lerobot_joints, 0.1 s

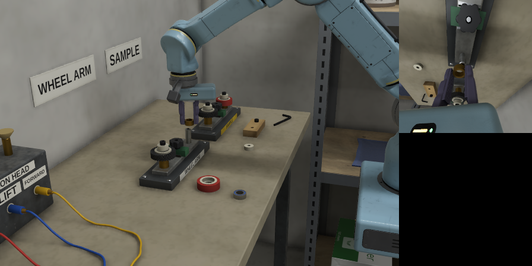R joints -21 37 -18 88 -6 67 51, 612 89 947, 0 0 -100, 94 34 0, 22. Torso joints 468. Camera 190 1119 1337, 33 -87 -36, -94 -34 -3
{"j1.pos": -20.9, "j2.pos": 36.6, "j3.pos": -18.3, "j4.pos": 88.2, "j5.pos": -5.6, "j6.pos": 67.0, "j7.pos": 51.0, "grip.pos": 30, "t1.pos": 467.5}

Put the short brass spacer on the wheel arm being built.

{"j1.pos": -20.6, "j2.pos": 37.2, "j3.pos": -18.1, "j4.pos": 87.6, "j5.pos": -5.5, "j6.pos": 66.6, "j7.pos": 50.4, "grip.pos": 1, "t1.pos": 467.6}
